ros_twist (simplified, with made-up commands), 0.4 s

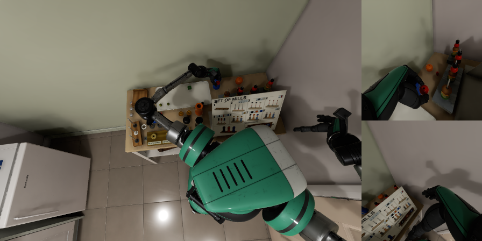R 328 -108 439, 16 52 -84, 87 -47 -13, 96, tips 15 -12 123, 21 106 124, 4 106 125, -13 107 122, -28 104 102. L 466 347 178, 2 -44 -90, -100 -5 0, 13, tips 15 -26 125, 15 -64 126, 7 -44 67, -10 -41 61, -22 -40 55. Base. Camera -104 110 1070, 24 28 -93, 59 -80 -9

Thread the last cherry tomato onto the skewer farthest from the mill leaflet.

right_twist: {linear: {x: 0.000, y: 0.000, z: 0.000}, angular: {x: 0.00, y: 0.00, z: 0.00}}
right_gripper: {position: 0.096}
right_thumb: {thumb_x: 0.000, thumb_y: 0.000, thumb_z: 0.000}
right_index: {index_x: 0.000, index_y: 0.000, index_z: 0.000}
right_middle: {middle_x: 0.000, middle_y: 0.000, middle_z: 0.000}
right_ring: {ring_x: 0.000, ring_y: 0.000, ring_z: 0.000}
right_little: {little_x: 0.000, little_y: 0.000, little_z: 0.000}
left_twist: {linear: {x: 0.007, y: -0.103, z: 0.081}, angular: {x: -0.03, y: 0.00, z: -0.63}}
left_gripper: {position: 0.000}
left_thumb: {thumb_x: 0.000, thumb_y: 0.000, thumb_z: 0.000}
left_index: {index_x: 0.000, index_y: 0.000, index_z: 0.000}
left_middle: {middle_x: 0.000, middle_y: 0.000, middle_z: 0.000}
left_ring: {ring_x: 0.000, ring_y: 0.000, ring_z: 0.000}
left_little: {little_x: 0.000, little_y: 0.000, little_z: 0.000}
cmd_vel: {linear: {x: 0.000, y: 0.000}, angular: {z: 0.000}}
